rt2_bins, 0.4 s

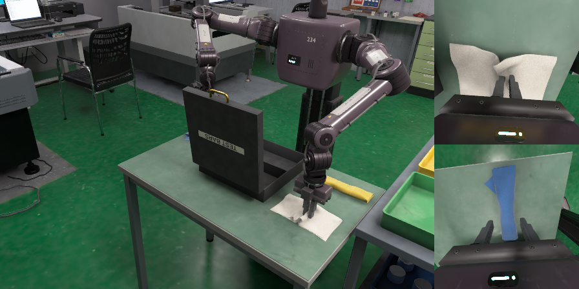R 408 -278 105, 0 0 -100, -100 1 0, 59. L 550 323 15, 1 0 -100, 0 100 0, 10. Base. Camera 1467 732 797, -65 -58 -48, -67 74 1

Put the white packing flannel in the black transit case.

0 128 128 128 128 128 128 119 127 128 129 128 128 127 248 128 128 128
